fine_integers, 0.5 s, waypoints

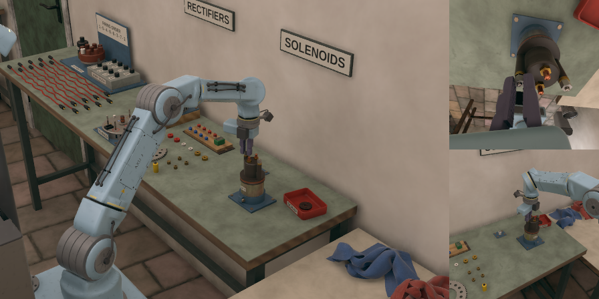R 659 113 165, -1 0 -100, 37 -93 0, 11. Camera -399 -1164 1080, 53 70 -48, 79 -61 -1
65873,11341,16455,30865,5836,-108,1118

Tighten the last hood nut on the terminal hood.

66532,11094,16404,28934,12166,-90,2230
